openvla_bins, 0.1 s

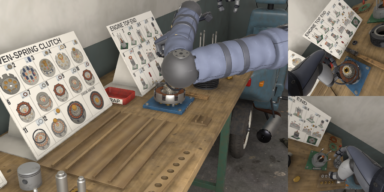R 374 -387 1597, 0 93 38, -70 -26 66, 54, tips 15 12 125, 24 81 126, 6 82 125, -10 40 66, -22 39 59. L 93 -115 1282, 0 93 38, 58 30 -75, 0, tips 18 -37 107, 19 -50 107, 7 -45 63, -10 -43 56, -22 -41 51. Base. Camera 532, 0 -93 -37

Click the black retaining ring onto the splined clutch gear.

128 128 128 128 128 128 144 128 128 128 128 128 128 128 128 128 128 128 128 128 128 128 127 131 131 126 128 127 0 128 128 128 128 128 128 128 128 128 128 128 128 128 128 128 128 128 128
